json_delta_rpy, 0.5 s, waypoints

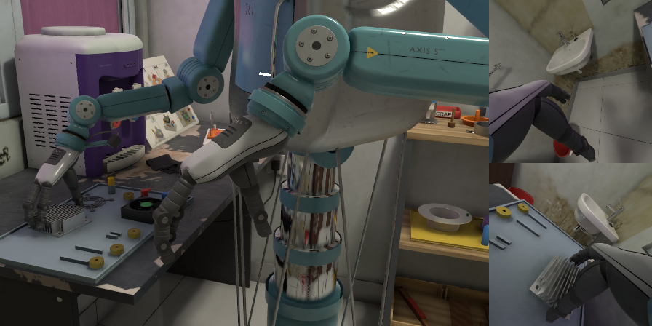R 479 -221 743, 0 0 -100, 81 59 0, 96, tips 15 -10 124, 24 103 125, 7 104 125. L 350 340 921, 0 0 -100, -100 0 0, 96, tips 15 12 123, 21 -106 124, 4 -106 125. Base. Camera 533 788 1163, -41 -86 -31, -90 43 2

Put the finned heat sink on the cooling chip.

{"right": {"position": {"x": -0.1, "y": 0.1, "z": 0.0}, "grip": 0.88, "thumb": {"thumb_x": 0.1, "thumb_y": 5.5, "thumb_z": 0.7}, "index": {"index_x": -0.1, "index_y": -5.0, "index_z": 1.1}, "middle": {"middle_x": -0.1, "middle_y": -9.7, "middle_z": -0.1}}, "left": {"position": {"x": 0.0, "y": 0.0, "z": 0.1}}, "base": {"forward": -0.1, "left": 0.1, "turn_left": 0.0}}
